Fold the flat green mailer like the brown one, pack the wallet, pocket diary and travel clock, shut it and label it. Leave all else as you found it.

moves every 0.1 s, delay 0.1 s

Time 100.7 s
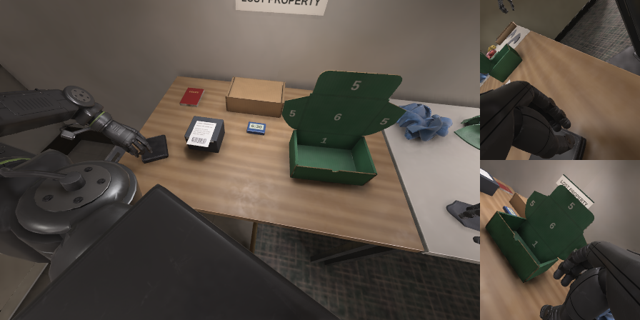C555 R614591272490593536475463589034t512516604i518563605m503562605r489563602l477564592e610549165 L409622340503600499405503530008t513470604i518452606m503447606r490415602l477441592e384544286 E535555

L501499501500498500500t500504500i500498500m500499499r500520501
L505496508500489500500t500510500i500485501m500492500r499520500l500497500
L510493517500478500500t500502500i500495500m500499500r500525500l500503500
L513491524500469500500t500504500i500494499m500497500r500512499l500498500
L515490528500465500500t500507500i500493499m500493500r501500499l500493500
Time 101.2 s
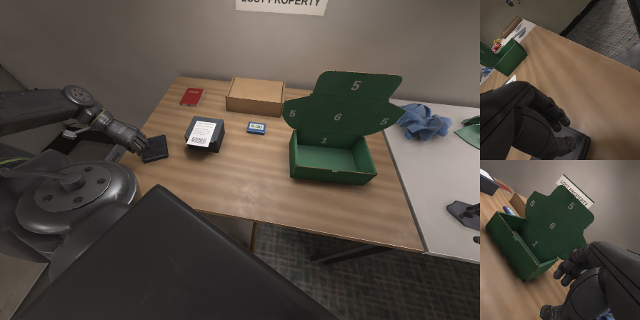C556 R614591272490593536475463589034t512516604i518563605m503562605r489563602l477564592e610549165 L411621343503600499402503521015t513474605i518447607m503446606r489439603l477444592e384544286 E535555

L516490529500463500500t500514500i500486500m500486500r500490499l500489500
L516490528501464499500t500517500i500483500m500483500r500488500l499484500
L511492520501474499500t500518500i500482500m500483500r500485501l500483498
L506495511501485499500t500518500i500482500m500483500r500483500l500484496
Lt500518499i500485500m500483500r500483500l500486494
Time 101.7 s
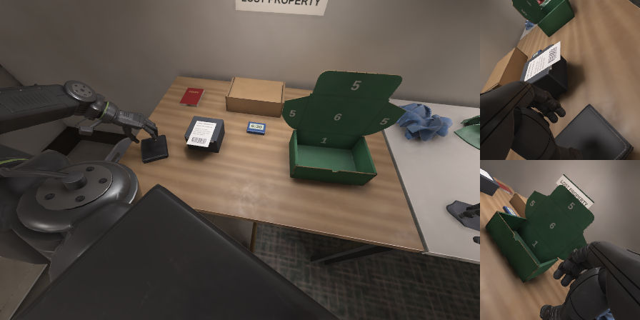C556 R614591272490593536475463589034t512516604i518563605m503562605r489563602l477564592e610549165 L416617353503600500403503475050t513491605i518429606m503429606r489431602l476427592e384542284 E535555

L501499501t500518496i500483496m500482497r500480497l500486493
Lt500517493i500483493m500483494r500481494l500486491
Lt500515492i500485491m500486492l500490493
Lm500490494r500490494
Lm500495497l500496497
